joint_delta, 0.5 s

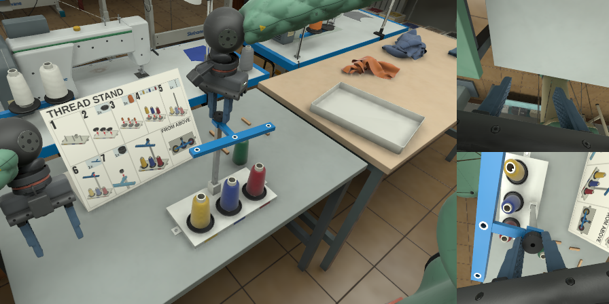R joints 140 30 -128 113 -53 70 127, 664 -79 301, 0 -1 -100, 91 42 0, 27. L joints 99 62 -94 114 -64 107 -125, 608 338 182, -43 0 -90, 0 -100 0, 63. Torso joints 542. Base. Camera 164 304 745, 57 -48 -67, -59 -80 8

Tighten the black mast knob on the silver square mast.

R495502505500495503515491 L500501500500500500500500 B500500500
